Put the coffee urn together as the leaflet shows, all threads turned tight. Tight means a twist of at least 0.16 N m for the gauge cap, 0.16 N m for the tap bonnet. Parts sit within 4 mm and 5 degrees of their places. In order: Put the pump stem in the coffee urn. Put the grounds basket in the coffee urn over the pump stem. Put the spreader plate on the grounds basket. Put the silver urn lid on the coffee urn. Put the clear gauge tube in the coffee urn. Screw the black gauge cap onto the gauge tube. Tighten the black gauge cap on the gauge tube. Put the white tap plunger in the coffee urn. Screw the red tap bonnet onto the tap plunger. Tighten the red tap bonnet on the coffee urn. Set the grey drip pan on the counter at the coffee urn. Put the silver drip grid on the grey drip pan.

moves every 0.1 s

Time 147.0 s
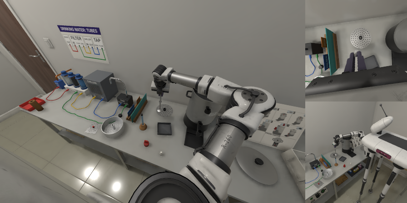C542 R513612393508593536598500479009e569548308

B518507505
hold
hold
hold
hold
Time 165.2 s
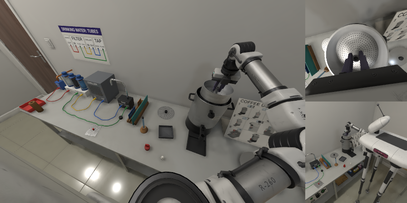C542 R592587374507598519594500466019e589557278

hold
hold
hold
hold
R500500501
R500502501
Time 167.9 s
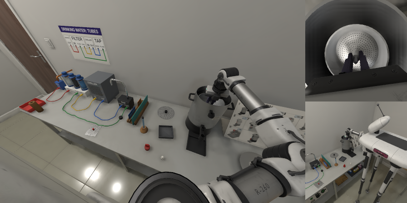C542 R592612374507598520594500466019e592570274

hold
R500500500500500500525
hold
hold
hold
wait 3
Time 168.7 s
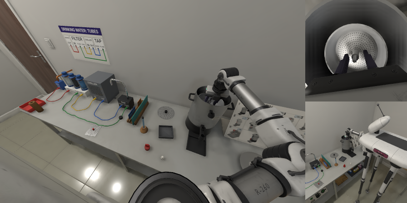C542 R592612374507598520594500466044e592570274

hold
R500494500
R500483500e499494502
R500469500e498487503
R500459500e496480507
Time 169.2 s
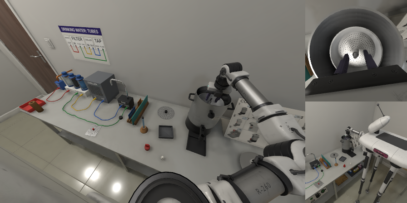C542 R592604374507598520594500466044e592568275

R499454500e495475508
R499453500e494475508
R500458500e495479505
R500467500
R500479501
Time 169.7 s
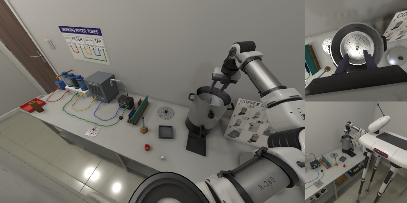C542 R592584374507598520594500467044e589557278

R500491500
hold
hold
hold
R487500507500501500516
R472500515
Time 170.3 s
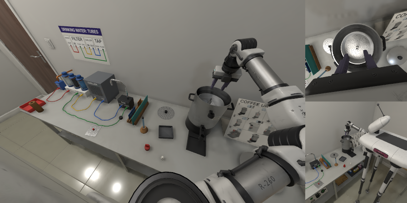C542 R591583375507598520594500466044e588556279

R458500522
R452500525
R448500527
R447500528
R447502528
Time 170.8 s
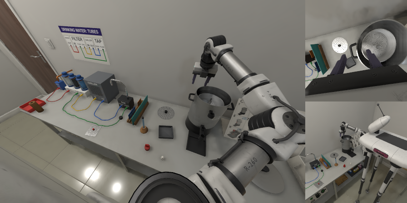C542 R567583387507598519594500466060e581553293

R448507528
R451516526
R454525524
R460536521
R466543518
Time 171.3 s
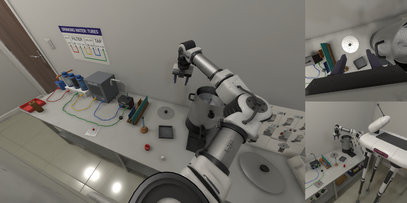C542 R543592399507598519594500466060e571556307

R473549515e491527516
R477552513
R482555510
R486556507
R491558505
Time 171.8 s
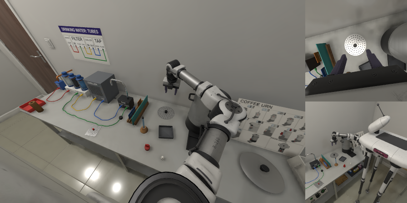C542 R532619405507598519594500466060e567569314

R494558504
R497558503
R497555502
R497547502
R497535501
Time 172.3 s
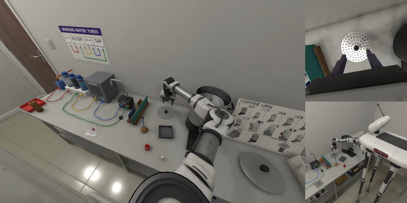C542 R529647407507598519594500466060e565582315

R499519501
R500507500
Re500503500
hold
hold
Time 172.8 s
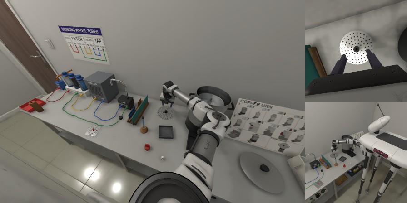C542 R529652407507598519594500466060e564585315

hold
R500510501
R500522501
R500532502
R500534502
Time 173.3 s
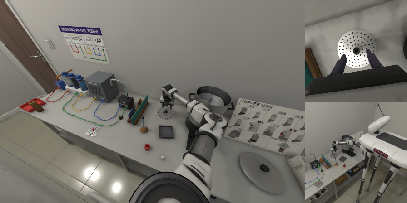C542 R529661407507598519594500466060e563589315

R500530502
R500526501
R500521500
R500519500
R500512500
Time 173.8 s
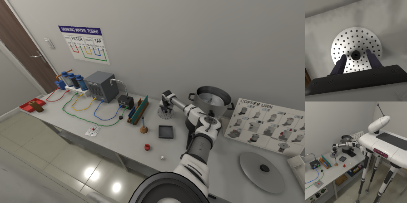C542 R529672408507598519594500466060e560595316

hold
hold
hold
R500500500500500499460
R500500500500500499460
R500500500500500500460
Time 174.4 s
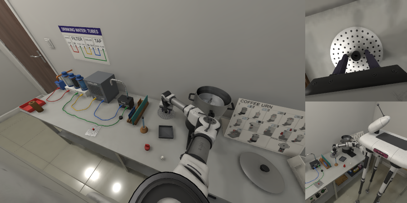C542 R529673408508598519594499466045e560595316

R500499500500500500463
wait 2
R500500500
hold
R500492500
R500478500e505493497
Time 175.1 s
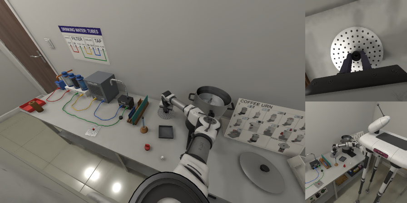C542 R528672407508598519594499466026e560595316

R500460500
R499448500
R498442501
R496441502500500501500
R494441502
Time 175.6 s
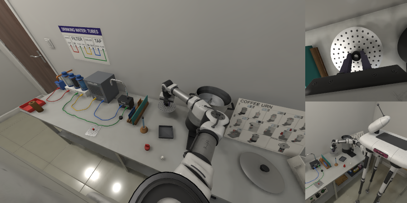C542 R528650408508598520594499466026e563583316

R493441503
R491441504
R492441504
R495440502e493473504
R501440499
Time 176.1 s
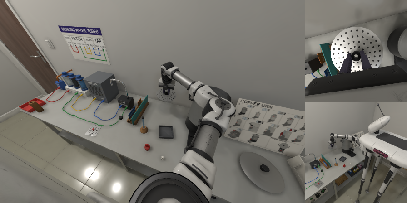C542 R525620409507598520594500466026e561568318

R507442495
R514443492
R520447489
R527450486
R535457482
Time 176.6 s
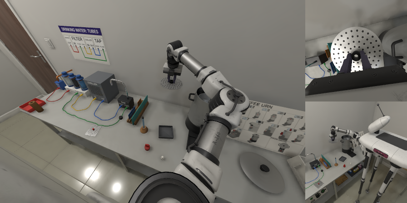C542 R532589405507598520594500466026e563554314

R542466478
R547479475
R551491473
R552500472e528507468
R553504472
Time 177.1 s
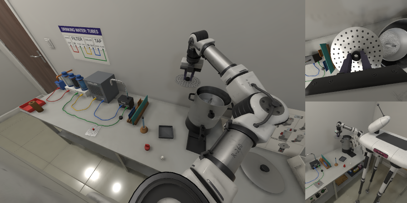C542 R556580393507598520594500466026e576551300

R553506472
R553506472
R552507472
R551507473
R544512477
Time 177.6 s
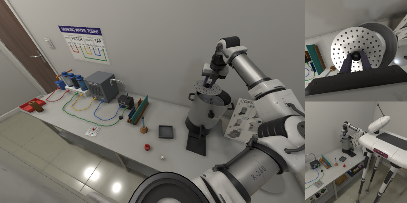C542 R583583379507598520594500466026e586555283

R532521484
R519528491
R508530496500500499500
R502523499
R499512500
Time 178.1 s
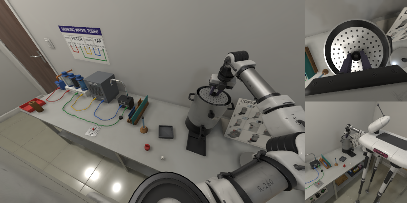C542 R592595375507598520594500466026e590562277

hold
hold
R500500499
R500502500
R500504500
R500506500
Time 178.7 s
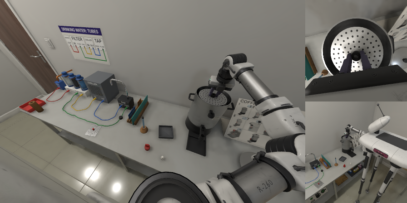C542 R592597375507598520594500466026e591563276

R500506499
R500506499
R500506500
R500506500
R500506500
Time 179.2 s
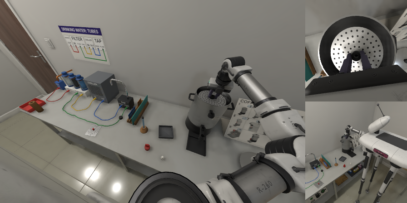C542 R592600375507598520594500466026e591564276

R500506500
R500506500
R500506500
R500506500
R500506500
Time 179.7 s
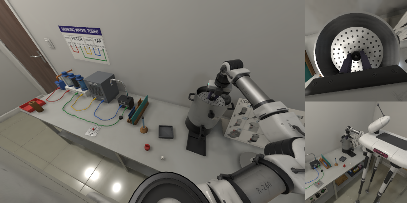C542 R592603375507598520594500466026e591566276

R500506500
R500506500
R500504500
R500500500
hold
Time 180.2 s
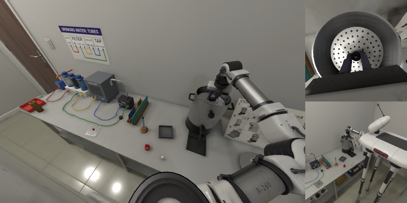C542 R592604375507598520594500466026e592567275

hold
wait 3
R500500500500500500525
hold
hold
hold
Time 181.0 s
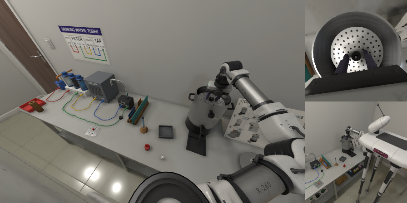C542 R592604375507598520594500466051e592566275

hold
hold
R500495500
R500484500
R499471500
R499461500
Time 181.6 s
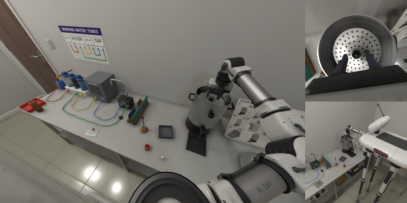C542 R592600375507598520594500466051e591563276

R500459500
R500464500
R500474500
R500487500
hold
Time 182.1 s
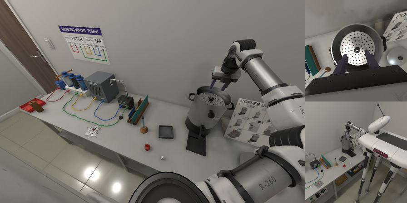C542 R592583375508598520594500466051e589555278

hold
R509498489500502500519
R518495477500504500500
R528492464500505500500
R532492459500506500500
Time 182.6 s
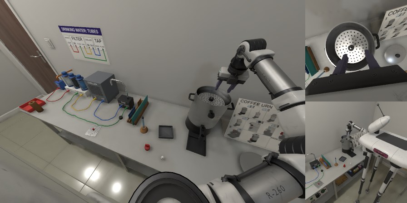C542 R598582367508598520592500462057e591555271

R536495456500507500500
R536500455499507500500
R536508455499507500500
R534515456500507501500e506515464
R533523458500507501500
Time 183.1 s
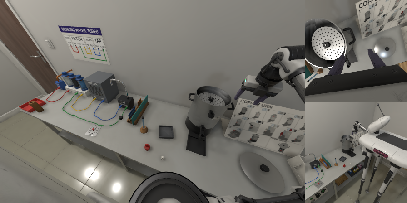C542 R616583345510598519587500451070e595557251

R532528460499507500500
R530532462499507500500
R529535464500507500500
R528537465500507500500
R528538466500506500500
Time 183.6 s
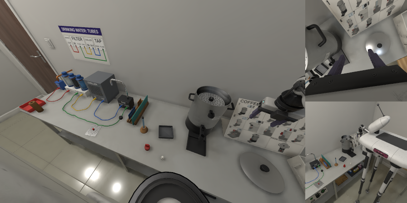C542 R630597328512598517581500442070e596568235

R526539467499506500500
R525541467500507500500
R525542468500507499500
R524543469500507500500
R524543470499506500500
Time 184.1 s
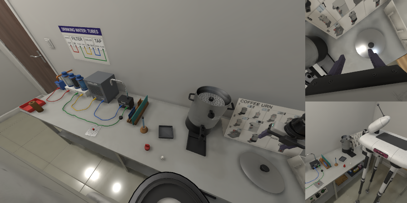C542 R643618311514598516574500433070e593578224

R524544470499506500500e494524487
R523544470500507500500
R522542472500507500500
R518534476500505499500
R514525482500504499500
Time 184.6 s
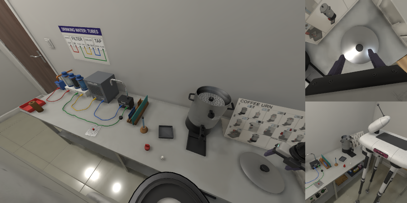C542 R655641296515598513565500424070e591589218

R508514490
hold
hold
hold
hold
R500511502
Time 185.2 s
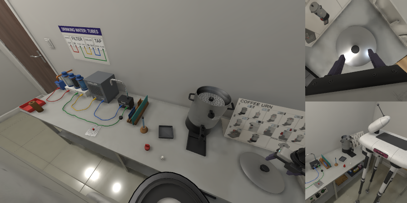C542 R657645294516598513564500423070e590590217

R500523504
R499532505
R500532504
R500529503
R500525501
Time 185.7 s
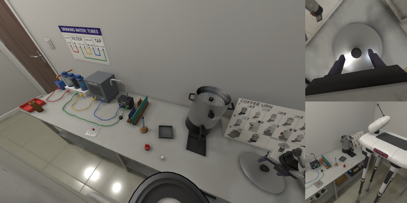C542 R657657296516598513564500423070e590596220

R500522500e497514503
R500520500
R500512501
hold
hold
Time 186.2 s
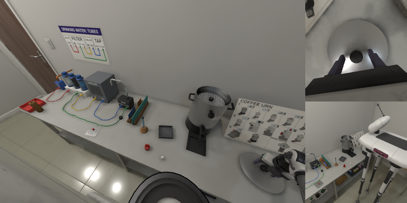C542 R657666296516598513564500423070e589601221

hold
R500500499500500500460
R500500500500500500460
R500500500500500500460
R500500500500500500461
hold
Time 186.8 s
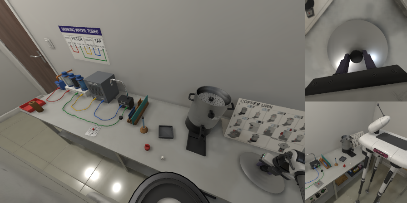C542 R657666296516598513564500423036e589601221

hold
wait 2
R500491500
R500477500
R500459501
R498447501500499500500
